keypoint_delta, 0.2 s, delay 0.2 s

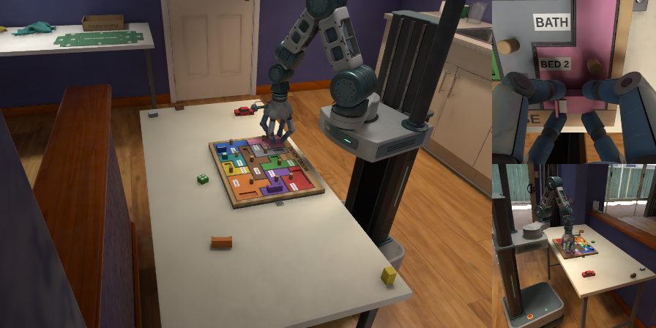R 139 685 1220, 1 100 0, 48 0 88, 34, tips 0 -26 157, 26 0 156, 0 27 156, -27 0 157. Base. Camera 729, 1 56 83, 100 -3 0

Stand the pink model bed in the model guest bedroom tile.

R500506500506499514492499488t500508497i488500495m500487494r513500494 B500500500
